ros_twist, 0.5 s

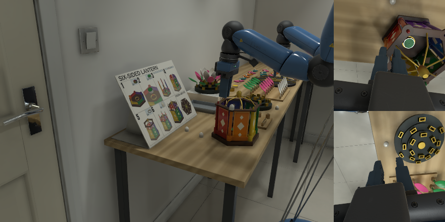R 338 -371 192, 0 1 -100, 100 8 0, 24. L 445 131 201, 6 0 -100, -8 -100 0, 12. Base. Camera 125 1092 489, 48 -81 -34, -86 -51 0

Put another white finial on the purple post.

right_twist: {linear: {x: 0.000, y: 0.000, z: 0.000}, angular: {x: 0.00, y: 0.00, z: 0.00}}
right_gripper: {position: 0.024}
left_twist: {linear: {x: 0.205, y: -0.031, z: -0.088}, angular: {x: -0.06, y: -0.33, z: -0.42}}
left_gripper: {position: 0.031}
cmd_vel: {linear: {x: 0.000, y: 0.000}, angular: {z: 0.000}}
